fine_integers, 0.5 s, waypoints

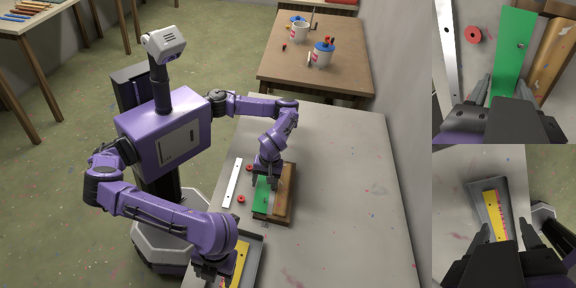R 610 -240 135, 0 0 -100, -87 -50 0, 64. L 456 134 31, 0 0 -100, 83 56 0, 59. Base. Camera 822 -431 871, -53 48 -70, 66 75 1
61003,-24020,13524,27163,-15775,30,6423,45599,13416,3128,14794,27684,18,5946,0,0,0

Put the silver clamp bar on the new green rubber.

60960,-23971,13528,27230,-15663,35,6423,45322,13231,5452,14877,27720,-29,5924,73,0,-7
